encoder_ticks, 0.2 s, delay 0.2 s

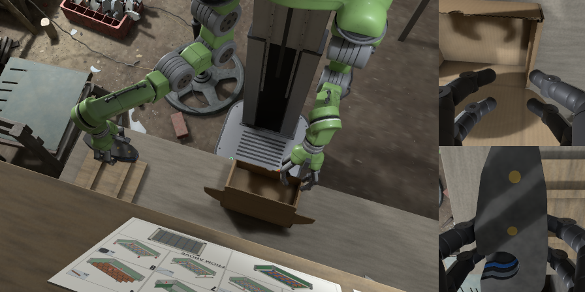R joints 30 2 84 29 66 -154 34, 496 -434 130, 0 1 -100, 100 3 0, 57, tips 18 -36 146, 18 37 146, -18 35 146, -18 -35 146. L joints -3 -52 85 101 57 -139 -31, 429 161 166, 42 -7 -91, 0 100 -8, 35, tips 18 26 146, 18 -25 146, -18 -25 146, -18 26 147. Torso joints 696. Base. Camera 869 81 1400, -36 -13 -92, -32 95 -2
2388,2071,3009,2376,2797,292,2436,57,18,-36,146,18,37,146,-18,35,146,-18,-35,146,2014,1451,3020,3200,2693,462,1698,35,18,26,146,18,-25,146,-18,-25,146,-18,26,147,696,0,0,2048

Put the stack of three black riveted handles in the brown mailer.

2387,2088,2991,2373,2792,297,2432,42,18,-15,141,18,5,138,-18,7,138,-18,-6,138,2009,1463,3020,3185,2689,463,1700,35,18,26,146,18,-25,146,-18,-26,147,-18,26,147,697,-91,47,2049
